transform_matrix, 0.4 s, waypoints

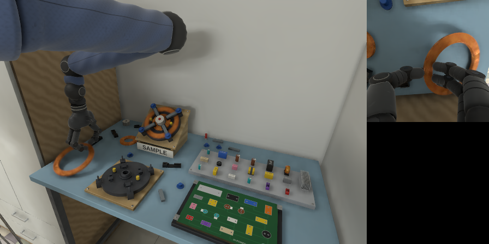R 537 106 61, 0 0 -100, -100 -1 0, 16, tips 0 -19 157, 15 19 162, -15 20 162. Base. Camera 87 -697 583, 76 48 -44, 54 -84 1
matrix: 0.013 -1.000 0.002 0.537 -1.000 -0.013 -0.003 0.106 0.003 -0.002 -1.000 0.061; gripper: 0.016; thumb: 0.000 -0.019 0.157; index: 0.015 0.019 0.162; middle: -0.015 0.020 0.162
base: 0.000 0.000 0.000

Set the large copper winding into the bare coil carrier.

matrix: 0.089 -0.985 -0.148 0.563 -0.996 -0.088 -0.018 -0.026 0.005 0.149 -0.989 0.102; gripper: 0.001; thumb: 0.000 -0.005 0.151; index: 0.015 0.000 0.149; middle: -0.015 0.001 0.149
